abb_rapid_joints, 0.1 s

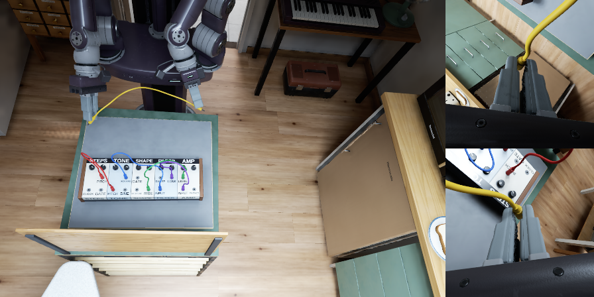R joints -4 -16 10 141 117 -2 9, 407 -172 223, 70 1 -71, 60 -54 59, 9. L joints -35 -8 -8 146 128 -47 -6, 336 153 226, 51 34 -79, -81 -13 -58, 9. Torso joints 689. Base. Camera 925 106 1111, -43 13 -89, 1 99 14
T_ROB_R: MoveAbsJ [-4.2,-15.9,9.7,140.5,117.0,-2.5,8.8], vmax, fine, tool0;
T_ROB_R: g_MoveTo 8.9;
T_ROB_L: MoveAbsJ [-34.7,-7.6,-8.3,146.5,128.2,-46.9,-5.7], vmax, fine, tool0;
T_ROB_L: g_MoveTo 9.0;
Set_torso [689.1];
Set_base [0.0,0.0,0.0];

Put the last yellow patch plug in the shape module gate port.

T_ROB_R: MoveAbsJ [-0.3,-7.4,-4.1,144.3,112.3,4.6,13.9], vmax, fine, tool0;
T_ROB_R: g_MoveTo 0.0;
T_ROB_L: MoveAbsJ [-33.3,-10.4,-9.0,146.7,125.7,-41.2,-1.1], vmax, fine, tool0;
T_ROB_L: g_MoveTo 0.1;
